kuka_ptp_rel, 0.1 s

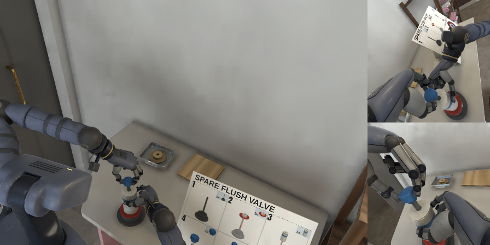R joints 27 23 -43 127 -139 59 -109, 414 84 112, -20 83 -52, 97 23 1, 32, tips 21 14 124, 15 78 125, 6 45 63, -10 43 56, -22 41 51. L joints 126 52 -110 131 94 -50 31, 409 92 204, 0 1 -100, -64 77 0, 27, tips 16 -26 124, 24 -67 126, 6 -68 125, -10 -41 57, -21 -40 52. Torso joints 667. Base. Camera -128 -455 1078, 67 41 -63, 55 -84 4

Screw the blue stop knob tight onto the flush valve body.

R: PTP_REL {A1 0.09, A2 -0.03, A3 0.03, A4 0.03, A5 0.03, A6 0.11, A7 0.06}
R: GRIP(16.6)
L: PTP_REL {A1 -5.96, A2 0.27, A3 5.95, A4 -3.23, A5 5.94, A6 -3.39, A7 -13.56}
L: GRIP(12.1)
L: SET_thumb({thumb_x -0.1, thumb_y 1.3, thumb_z 0.6})
